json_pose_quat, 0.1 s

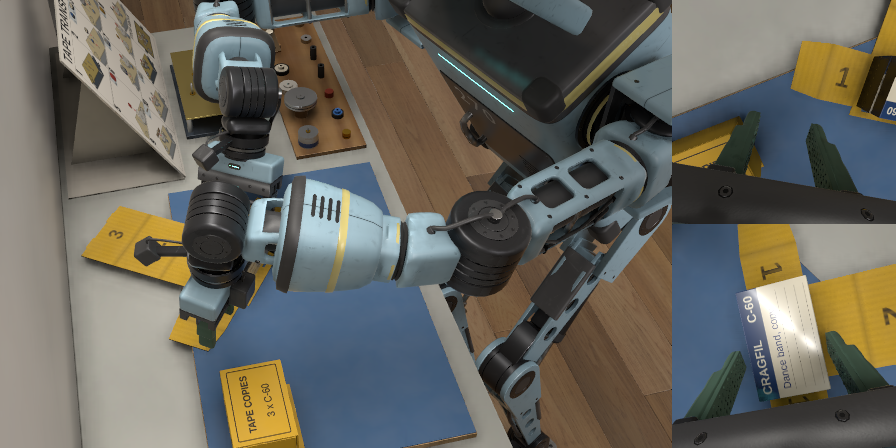R 557 -60 80, 31 23 -92, 58 -81 -1, 77. L 669 92 103, 2 -15 -99, -81 -58 7, 45. Base. Camera 969 807 1046, -40 -58 -71, -83 56 0
{"right": {"position": [0.557, -0.060, 0.080], "rotation": [0.065, -0.933, -0.299, -0.189], "gripper": 0.077}, "left": {"position": [0.669, 0.092, 0.103], "rotation": [0.061, 0.888, -0.454, 0.042], "gripper": 0.045}, "base": [0.000, 0.000, 0.000]}

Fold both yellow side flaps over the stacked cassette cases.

{"right": {"position": [0.527, -0.085, 0.088], "rotation": [0.051, -0.940, -0.303, -0.146], "gripper": 0.045}}
